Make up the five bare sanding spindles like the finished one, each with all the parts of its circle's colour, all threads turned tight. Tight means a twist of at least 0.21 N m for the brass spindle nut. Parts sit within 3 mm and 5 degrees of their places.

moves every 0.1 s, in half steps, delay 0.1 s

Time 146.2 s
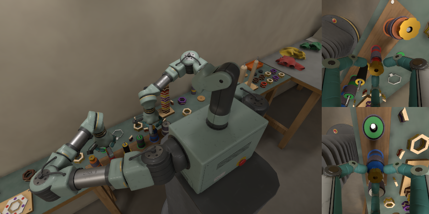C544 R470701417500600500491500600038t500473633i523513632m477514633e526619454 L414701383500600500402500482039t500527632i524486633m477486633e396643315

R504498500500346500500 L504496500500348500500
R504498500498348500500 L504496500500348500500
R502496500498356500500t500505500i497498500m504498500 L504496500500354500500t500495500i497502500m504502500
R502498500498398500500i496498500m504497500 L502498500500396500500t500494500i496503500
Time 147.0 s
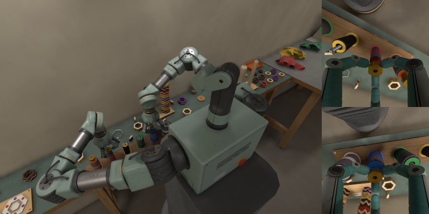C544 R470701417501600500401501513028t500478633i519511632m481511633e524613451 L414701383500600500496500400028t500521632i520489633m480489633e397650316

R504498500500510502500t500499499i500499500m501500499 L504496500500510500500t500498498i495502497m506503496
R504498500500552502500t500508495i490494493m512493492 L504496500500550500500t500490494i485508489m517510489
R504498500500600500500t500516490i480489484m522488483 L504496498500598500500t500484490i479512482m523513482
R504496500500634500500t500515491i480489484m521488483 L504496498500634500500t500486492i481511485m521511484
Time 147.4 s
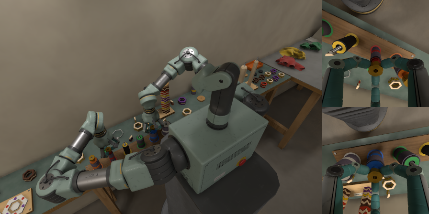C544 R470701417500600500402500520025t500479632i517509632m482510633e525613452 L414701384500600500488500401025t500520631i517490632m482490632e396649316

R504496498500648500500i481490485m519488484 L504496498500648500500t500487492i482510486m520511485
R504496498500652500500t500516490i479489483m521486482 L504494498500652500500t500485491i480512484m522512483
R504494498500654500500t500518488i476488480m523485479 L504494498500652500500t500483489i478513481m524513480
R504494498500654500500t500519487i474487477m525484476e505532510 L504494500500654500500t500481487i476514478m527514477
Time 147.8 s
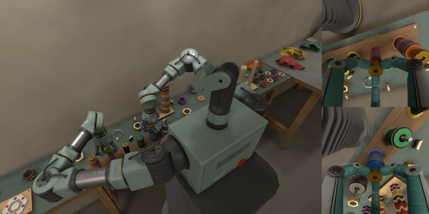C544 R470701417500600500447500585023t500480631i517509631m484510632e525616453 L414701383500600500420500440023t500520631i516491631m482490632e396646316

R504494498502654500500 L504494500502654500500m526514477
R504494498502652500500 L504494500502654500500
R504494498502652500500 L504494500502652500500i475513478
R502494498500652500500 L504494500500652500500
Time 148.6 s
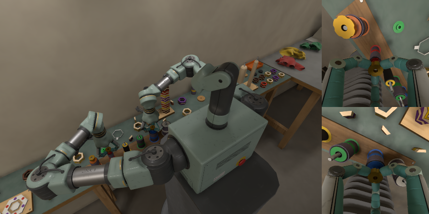C544 R470701417500600499594500533022t500481631i516509631m484510632e528626456 L414701384500600500459500591022t500519631i517492631m484490631e395638316

R502494498502652500500 L506494499500654500500
R502494498502652500500 L506494497500654500500
R502494498500652500500 L506494497500654500500
R502494498500654500500 L506494497500652500500
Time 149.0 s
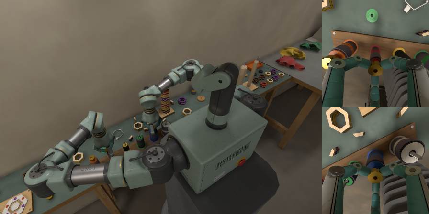C544 R470701417500600500585500447022t500481631i516509631m484510632e528633457 L414701384500600500546500589022t500519631i517492631m484490631e395635316

R502494498500654500500e500548496 L506494497500652500500
R502494498502654500500 L506494497500654500500
R502494498502654500500 L506494497500654500500
R502494498502652500500 L506494497500654500500
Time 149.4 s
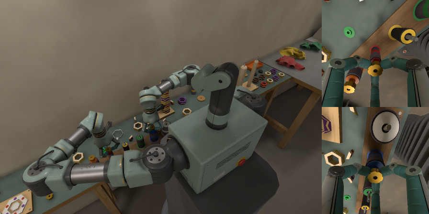C544 R471701417500600500512500401022t500481631i516509631m484510632e529641457 L414701384500600500598500520022t500519631i517491631m484489631e395633316

R502494498500652500500e499554488 L506492497500652500500e501476510
R502492500500652500500 L506492497500652500500i474512478m524516478
R502494500500646500500 L506492497500644500500
R502494500500604500500 L504494498500604500500
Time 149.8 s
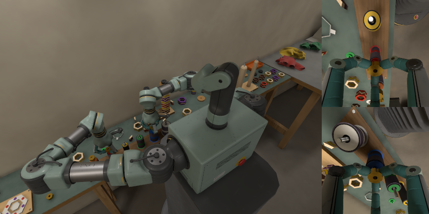C544 R470701417500600500430500429022t500481631i516509631m484510632e529650455 L414701384500600500577500436022t500519631i516491631m483490632e395629317

R502492500500556500500 L504494498500556500500
hold
Rt500517488i476488480m524485479
Rt500518487i475488479m524484478 Lm526515476
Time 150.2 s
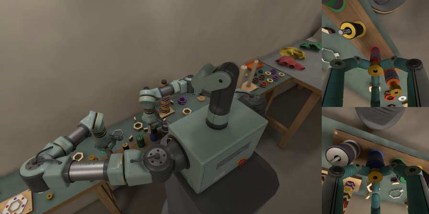C544 R470701417500600500406500467022t500481631i516509631m484510632e529654454 L414701384500600500541500409022t500519631i516490631m483490632e395628317

Rt500519486i474487478m525484477
R502494500t500510494i485493490m515491490 Lt500490494i486508491m515509490
Rt500499500i499499500m501500500 Lt500501500i499500500m501501500
R502496500500472500500t500498500i501500500m499500500 L504496498500472502500t500501500i500499500m499500500
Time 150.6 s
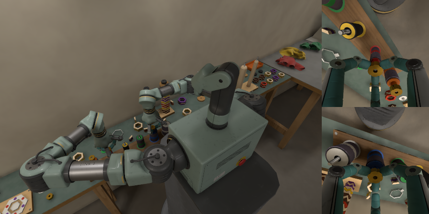C544 R470701417500600500405500468022t500481632i516509632m484510632e529654454 L414701384500600500541500409023t500519631i516490632m483490632e395628317

R504496500500426500500t500498499i501501499m498501499 L504498498500426502500t500503499i501499499m499500499
R504498500500382500500t500497499i502501499m498502499 L504498498500382500500t500503499i502499499m498500499
R504498500500356500500t500495500i505503499m495503499 L502498498500356500500t500506500i505497499m496498499
R504498498500348502500t500495501i505503500m495503500 L502496500500348500500t500504501i505497500m496498500
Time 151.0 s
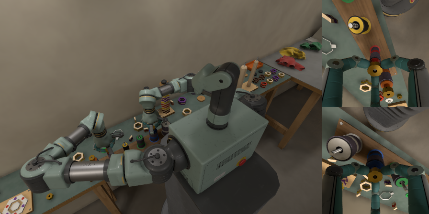C544 R470701417500600500421500438029t500477632i519511632m481511632e529650455 L414701383500600500568500427029t500522631i519489632m480488633e395629317

R504498498500348502500t500498501m497501501 L502496500500346500500t500503501
R504498500498348500500i501501501e496456504 L504498500500346500500t500501501i502499501
R502498500500348500500 L502498498500346500500t500501501
R502498500500346500500 L502498500500348500500
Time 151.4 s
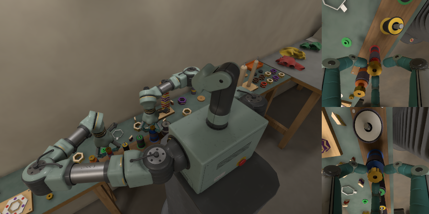C544 R470701417500600500498500400038t500473632i524514632m477514633e529642456 L414701383501600500600499507038t500526632i523486632m476486632e395632317

R502496498500346500500 L502496500500348500500e500510502
R504496498500346500500 L504496500500348500500
R504496500498348500500 L504496498498346502500
R504498500498348500500 L504498498498346500500
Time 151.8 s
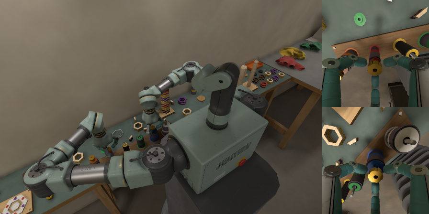C544 R470701417500600500577500437038t500473633i523514633m477514633e528634456 L414701384501600500557499582039t500527633i524486633m476486632e395635316

R502498500498348500500 L502496500500346500500
R502498500500346502500e493472495 L502498500500348500500
R502496500500346502500 L502496500500348502500
R504496498500346502500 L504496500498348502500
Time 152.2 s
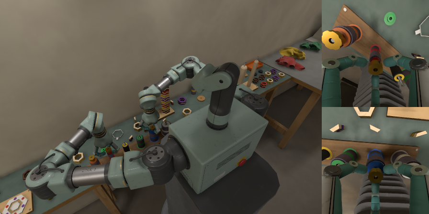C544 R470701417500600500598500520038t500473633i523514633m477514633e527627456 L414701383501600500471500596039t500527633i524486633m476486632e395638315

R504498500500348500500 L504498500500346500500
R504498500500348500500 L504498500500346500500
R502498500500348500500 L502498500500346500500
R502496500498346500500 L502496500500346500500
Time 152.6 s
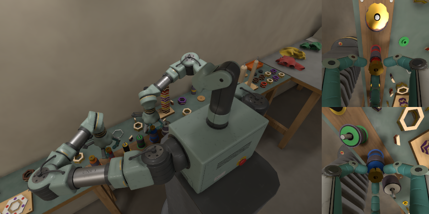C544 R470701417500600500545500589038t500473633i523514633m477514633e526621455 L414701383500600500407500537039t500527633i524486633m476486632e395641315

R502496500498346500500 L502496500500348500500
R504498500498346500500 L504496500500348502500
R502498498500348502500 L504498500498348500500
R504498498500348500500e495488492 L504498500500346500500
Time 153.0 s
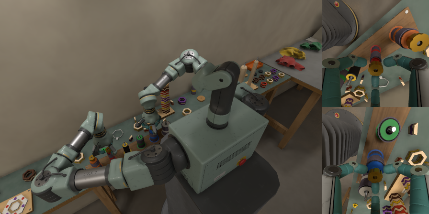C544 R470701417500600500458500591038t500473633i523514633m477514633e525616453 L414701383500600500413500451039t500527633i524486633m476486632e396645315

R502496498500348500500 L502498500500346500500e503524506
R504496500500374500500t500505500i496497500m504497500 L502496498500374500500t500495500i496503500m504502500
R502496500500420500500 L502496498500422500500
Rt500505500i495497500m505497500 Lt500495500i496503500m504503500
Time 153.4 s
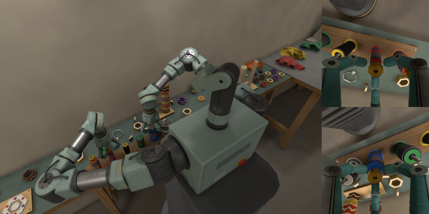C544 R470701417500600500404500528036t500474633i523513633m478513633e525614452 L414701383500600500481500402037t500526633i523486633m477486633e396649316

Rt500503500i495498500m505497500 Lt500497500i496503500m504503500
R502498500500500500500t500498500i495498500m501500500 Lt500498500i496502500m504503500
Rt500499500i499500500m501499499 Lt500497500i495502500m500499500
R504498500500528500500t500507495i489494492m512493492 L504496500500528500500t500498498i495503497m505503497
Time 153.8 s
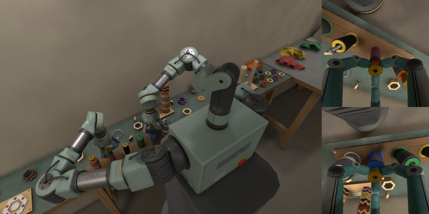C544 R470701417501600500401501512027t500478633i518510633m481510634e524613451 L414701383500600500496500400027t500521633i518490633m481489633e396649316

R504498500500576500500t500515491i481489484m520489484 L504496500500576500500t500490493i485508489m516509489
R504498500500620500500t500513492i483490486m519490486 L502496500500620500500t500486490i480512483m522513483
R504496500500644502500t500513492i481490485m520488485 L504496500500644500500t500487491m521511484
R504496498500650502500m519488485 L504494498500650502500t500486491m521511484
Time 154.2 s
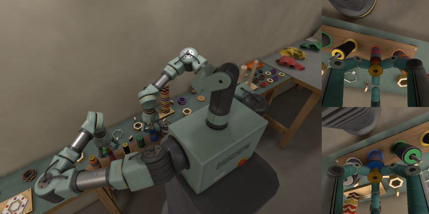C544 R470701417501600500411501545023t500480631i517508631m484510632e525614452 L414701383500600500463500407023t500519631i516491632m482491632e396648316

R504494498502652500500t500515491i478489483m521487483 L504494500500652502500t500484489i478512481m523512481
R504494498500654500500t500517489i476488480m523486480 L504494500500652500500t500482488i476514479m525513479
R504494498500654500500t500519487i474487477m525484477 L504494500500654500500t500482487i476514478m526514477
R504494498500654500500 L504494500500654500500
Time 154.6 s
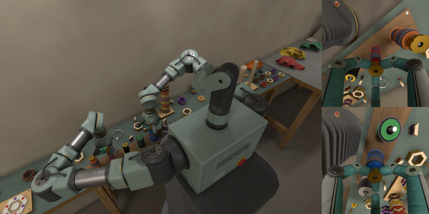C544 R470701418501600500478500598022t500480631i516509631m484510631e526618454 L414701383500600500405500470022t500519631i516491631m482491631e396644316

R504494498502652500500 L504494500500654500500
R504494498502652500500e503534506 L506494499500654500500
R502494498502654500500 L506494499500652498500e496474504
R502494498500654500500 L506494499500652500500
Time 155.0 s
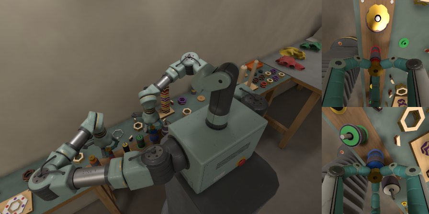C544 R470701418500600500562500578022t500481631i516509631m484510631e527622455 L414701383500600500417500556022t500519631i516492631m483491631e395641316

R502494498500654500500 L506494499500652500500
R502494498500652500500 L506494499500654500500
R502494498502652500500 L506494497500654498500
R502494498502652500500 L506494497500654498500
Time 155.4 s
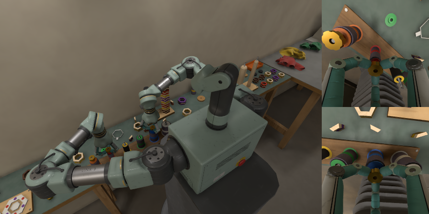C544 R470702417500600499600500500022t500481631i516509631m484510631e528629456 L414701384500600500491500600022t500519631i517492631m483490631e395637316

R502494498502654500500e498546498 L506494497500654500500
R502494498502654500500 L506492497500654500500
R502494498500654500500 L506492497500654500500
R502494498500654500500 L506494497500654500500
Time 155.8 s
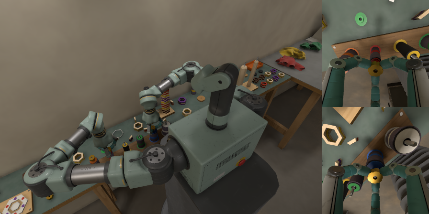C544 R471702417500600500563500422022t500481631i516509631m484510631e529636457 L414701384500600500572500569022t500519631i517492631m483490631e395634316

R502494498500654500500 L506494497500652500500
R502494500502652500500 L506492497500652500500
R502494500502652500500 L506492497500652500500e499480506
R502494500500652500500e499552488 L506492497500654500500e499476508
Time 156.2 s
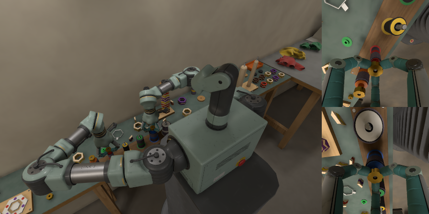C544 R471702417500600500478500402022t500481631i516509631m484510631e529644456 L414702384500600500599500487022t500519631i517492631m483490631e395632317

R502492500500654500500 L506492497500654500500
R502494500500628500500 L506494497500626500500i474513477m525515478
R502492500500580500500 L506492497500578500500
Rt500517489i475488480m524485479 L504492498500534500500
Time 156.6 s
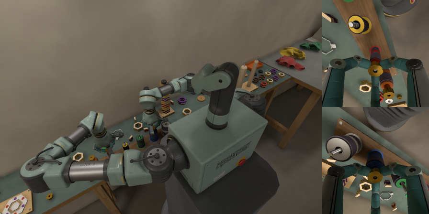C544 R470702417500600500411500453022t500481631i516509631m484510631e529652455 L414702384500600500554500416022t500519631i516491631m483490631e395628317

Rt500513491i479491485m520487484
Rt500515490i477489482m522486481
Rt500517488i474488478m524485478
Rt500514490i478490483m520487483 Lt500486491i480512484m521512484
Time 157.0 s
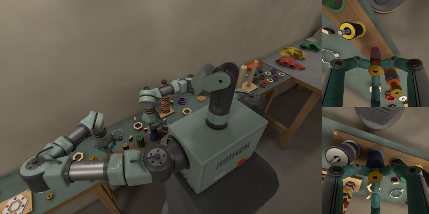C544 R470701417500600500405500468022t500480631i516509632m484510632e529653454 L414702384500600500541500409022t500519631i516491631m483491632e395628317

R504496500t500505497i492496495m508495495 L504494498t500495497i492505496m508505496
R504496500500490500500t500499500i500500501m500500501 L504494498500492500500t500501500i500500501m500500501
R504496500500450500500t500498500i502501500m499501500 L504496498500452500500t500502500i501499500m499499500
R504498500500404500500t500497500i502501500m498501500 L504498498500406500500t500503499i502499499m498499499
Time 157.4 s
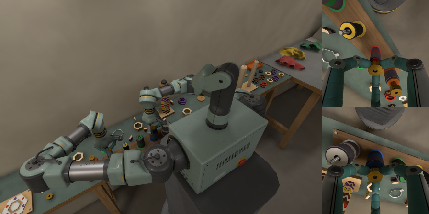C544 R470701417500600500406500465026t500479632i518510633m482511633e529653454 L414701384500600500543500409026t500520632i517490633m481489633e395628317

R502498500500368500500t500496499i503501499m497502499 L504498498500370500500t500504500i502498499m497499499
R502498500500354500500t500494500i505503499m495503499 L502498498498358500500t500506500i505496499m496498499
R502498500500350500500t500497501i505503500 L502496500500354500500t500504501i505496500
R504498498500350500500i503502500 L502496500500354502500i504498500
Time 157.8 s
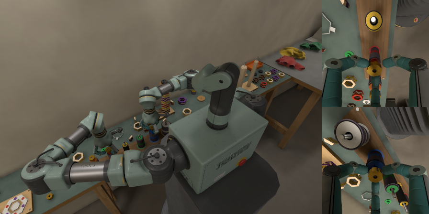C544 R470701417500600500454500411035t500473632i522512632m478513632e529646456 L414701383501600500592499460035t500526632i521487632m478487632e395630317

R504498498498350500500 L502498500500354502500i501500500
R504496498498350500500e500462504 L504498498500354500500
R502496500498348502500 L502498498500354500500
R502496500500348502500 L502496498500354500500
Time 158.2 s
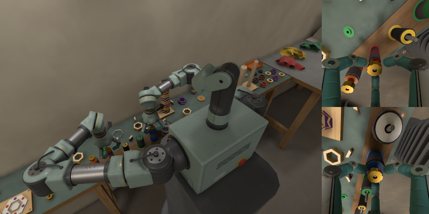C544 R470701417500600500539500408039t500473633i524514632m476514632e528638456 L414701383500600500590500543039t500527632i524486632m476487632e395633316

R504498500500350502500 L504496500500354500500
R504498500500350500500 L504496500500354500500
R504496500500350500500 L504498500500354500500e500510504
R502496500500350500500 L502498500498354500500
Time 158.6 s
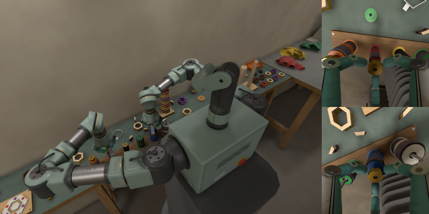C544 R470701417500600500596500472039t500473633i524514632m476514632e528631456 L414701383501600500527499596039t500527632i524486632m476486632e395636316

R502496498498350502500 L502496500498354500500
R502498498498350500500 L502496500500354500500
R502498500500348500500 L504496500500354502500
R502498500500356500500t500505500i497498500m503498500 L504498498500354502500
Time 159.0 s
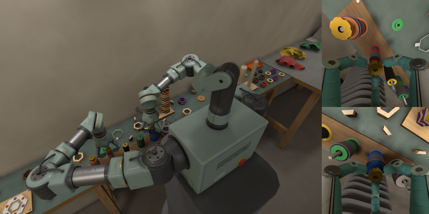C544 R470701417500600500583500556039t500473633i524514632m476514632e527624455 L414701384501600500445500584039t500527632i524486632m476486632e395638316

R504496500500398502500t500506500i496498500 L504498500500354500500
Rm504498500 L504498500500354500500
Rt500503500i496498500m504498500 L502496500500354500500
Rt500502500i496498500 L502496500498360500500t500495500i497502500m503502500
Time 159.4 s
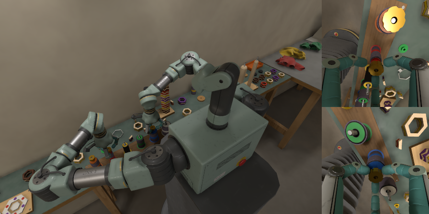C544 R470701417500600500541500591030t500479633i520512632m480512632e526620454 L414701383500600501401500514039t500527632i524486632m476486632e395642315

R502498500t500498500m504498501 L502496500500400500500i496502500m504502500
R502498500500510500500t500502498i495497497m505497498 Lt500495500
R502498500500548500500t500511492i485491488m515491488 Lt500497500i496502500m504502500
R502498498500594500500t500519487i477487480m523487479e503530506 Lt500502500i496502500m504502500
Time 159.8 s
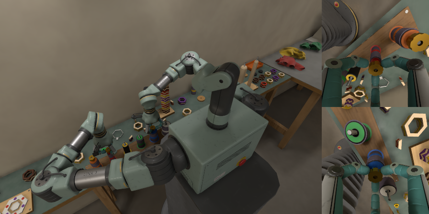C544 R470701417500600500543500590026t500479632i518510632m482511633e526620454 L414701384500600501408500461030t500522633i520488632m480488632e396644315

R502496498500628500500t500514492i481490486m518489486
R502494500500642500500t500512493 L504498498500510500500i499501500m499500500
R504494500500646500500t500513492i480490486m517487486 L504498498500548500500t500492496i491505494m509505494
R504496498500646500500t500515490i478489483m520486483 L504498498500592500500t500484491i482511486m519511486
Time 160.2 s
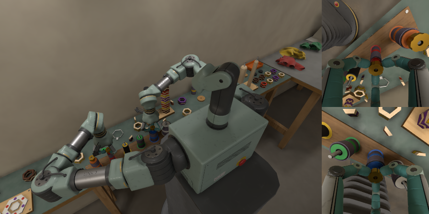C544 R470702417500600500592500540023t500481631i518509631m483511631e527625456 L414701384500600501407500463028t500524632i518490632m481490632e396644315

R504496498502646500500t500517488i476488480m522485480 L502496498500624500500t500479486i475515476m527515476
R504494498500646498500t500518488i475488479m523485479 L504496500500636500500i476514478m526514477
R504494498500648498500 L504494500500640500500
R504494498500648500500 L504494500500642500500
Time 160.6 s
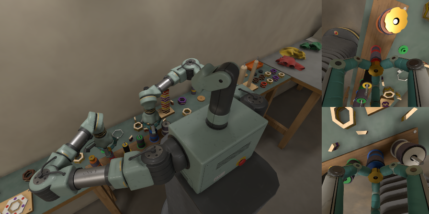C544 R470702417500600500590500457023t500481631i517509631m484511631e528631456 L414702383500600500405500531022t500520631i516491631m483491631e395642315

R504494498502646500500 L504494500500642500500m525514479
R504494498502646500500e502548498 L504494500502642500500
R504494498500646500500 L504494500502642500500
R504494498500642500500i474489479m521483479 L504494500502642500500e499478508
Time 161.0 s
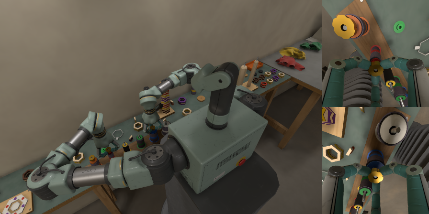C544 R470702417500600501527501404022t500481631i518508631m484511631e529637457 L414702383501600500458500591022t500520631i516491631m484491631e395639316

R502494498500614500500 L506494499500642500500
R502494498500584500500 L506494499500642500500
R502494498500560500500t500516489i476490482m520485482 L506494499500644500500
R502494498500550500500t500518487i474489479m522483479 L506494499500644500500
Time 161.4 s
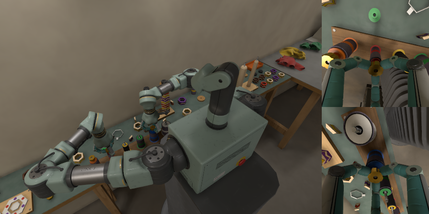C544 R470702417500600500463500407022t500481631i518508631m484511631e529645456 L414702383501600500539500592022t500520631i516491631m484491631e395636316

R502494498500546500500 L506494499500642500500
R502494498500546500500t500518488m521483479 L506494499500642500500
R504494498500546500500i474490479 L508494497502642500500
R504494498500546502500 L508494497502636500500
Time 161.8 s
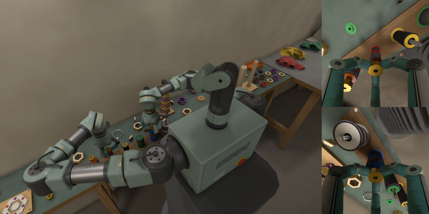C544 R470702417501600500439501421022t500481631i518508631m484510630e529647456 L414702384500600499594500534022t500520631i515490631m483491631e395633317

R504494498500546502500 L508494497500596500500
R504494498500548500500 L506494497500552500500m526513477
R502494498500548500500
R502494498500548500500
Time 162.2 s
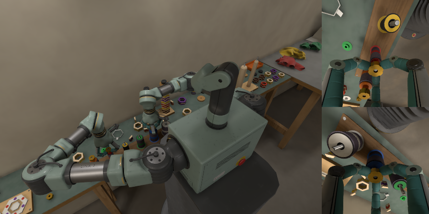C544 R470702417501600500420500440022t500481631i518507631m485511630e529650455 L414702384500600500598500482022t500520631i514489631m482492631e395632317

R502494498500546502500
R502494498500544500500i473492479m520481479
R502494498500532500500
Li478516479
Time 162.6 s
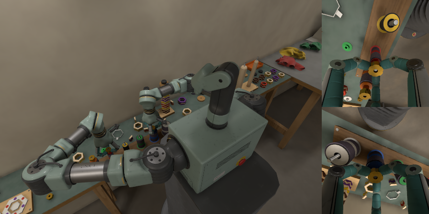C544 R470702417501600500407501462022t500481631i518506631m486512630e529652455 L414702384500600500598500481022t500520631i515489631m483491631e395632317

R502494498500508502500t500518487i472494479m518479479
hold
hold
hold
Rt500510494i485495491m512489491 L506494495500516500500
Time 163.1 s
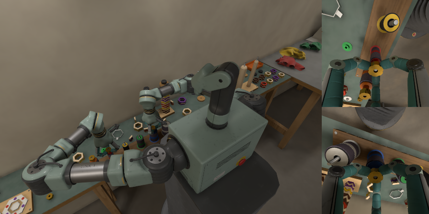C544 R470702417500600500406500467022t500481631i518506631m486512630e529653454 L414702384500600500598500481022t500520631i515489631m483491631e395632317

Rt500501500i499500500m501500500 L506494495500530500500i478517479m527511477
Rt500499500i500501500m499500500 L506494495500542500500
R504494498t500498500i501502500m498501500 L506494497500546500500
R504486498t500497499i501502499m497501499 L506494497500548500500
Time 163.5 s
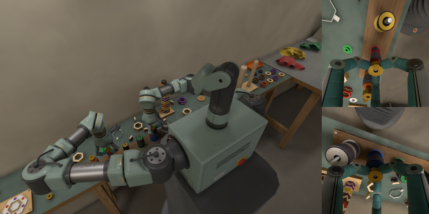C544 R470701417500600500406500467026t500479632i521506632m485514631e529653454 L414702384500600500595500469022t500520631i515490631m483491631e395631317

R504476498t500495500i503504500m495501500 L506494497500548500500e501488506
R504462500t500495500i503505501m494500501 L506494497500548500500
R504454500t500497500i502505501 L506494495500548500500
R504452500t500499500 L506494495500548500500
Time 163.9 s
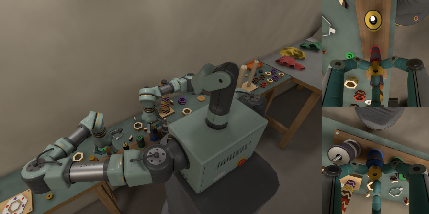C544 R470698417500600500406500467034t500474632i523510632m480514631e529651455 L414702384500600500583500444023t500520631i514489631m482492631e395630317

R504458498m498500501 L506494497500548500500
R504472498 L506494499500548500500i479522478m528507477
L506494499500548500500
R504494500i500501500 L508494499500548500500
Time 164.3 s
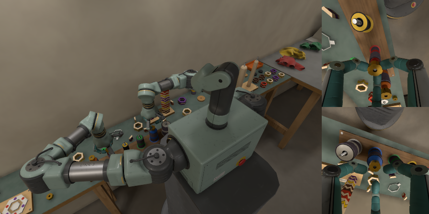C544 R470692417500600500406500467038t500473632i523513632m477514632e528646455 L414702383500600500565500424022t500519631i513485631m482494631e395629317

L508494499500546502500t500482488i482525478m527507478
L508494499500534502500
Li483527478
L508494499500508500500
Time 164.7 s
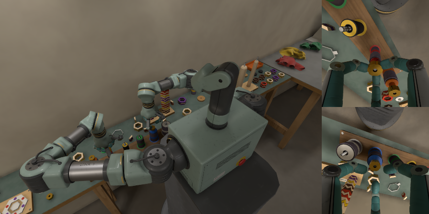C544 R470691417500600500406500467038t500473632i523513632m477514633e528645455 L414702384500600500544500410022t500519631i511484631m483493631e395628317

Lt500482487i484528477m527506479
hold
hold
R515490508500496500500t500496500i504502500m496502500 Lt500490494i488515489m515505491
R528484521500490500500 Lt500499500i499500500m501501500
